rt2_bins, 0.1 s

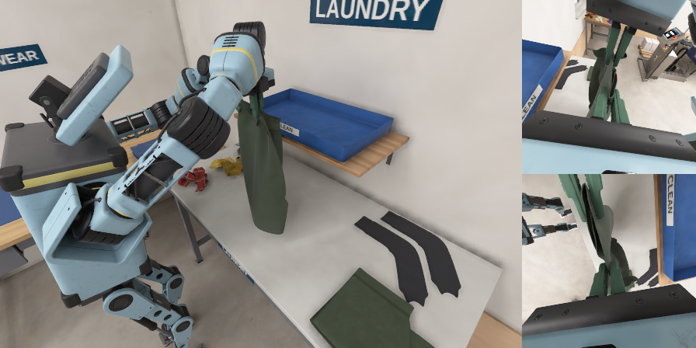R 499 -220 549, 5 0 -100, 100 1 5, 7. L 496 -129 542, -1 -89 -46, -100 1 0, 8. Base. Camera 74 -825 860, 46 66 -59, 80 -60 -6

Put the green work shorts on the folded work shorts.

0 128 128 128 128 128 128 243 128 128 128 128 128 128 243 130 121 128
